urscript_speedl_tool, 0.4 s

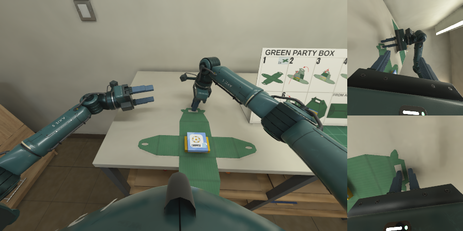R 98 427 487, -18 98 1, 4 0 100, 18. L -90 307 426, 96 0 28, 12 -90 -41, 76. Base. Head 2 45. Camera 1300, 0 71 71, 100 0 0

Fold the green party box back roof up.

speedl(in_tool([0.000, -0.001, 0.000, -0.01, 0.00, 0.00]), a=5) # right
rq_move(223) # right
speedl(in_tool([0.001, -0.001, 0.000, 0.00, 0.00, 0.00]), a=5) # left
rq_move(79) # left
set_base([0.000, 0.000, 0.000])
set_head([0.00, 0.00])
